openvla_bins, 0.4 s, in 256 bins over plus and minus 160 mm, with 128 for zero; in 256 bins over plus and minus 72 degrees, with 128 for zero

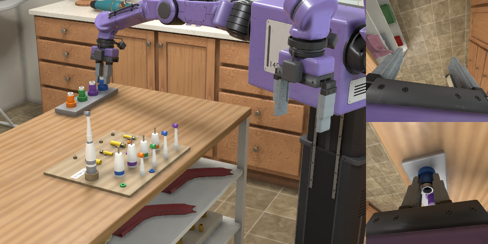R -300 -157 2222, -10 98 20, 88 18 -44, 26. L 223 -10 1120, 0 93 37, 62 29 -73, 94. Base. Camera 742, 0 -93 -37

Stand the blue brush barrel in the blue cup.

129 128 128 128 128 128 52 128 128 128 128 128 128 255 128 128 128
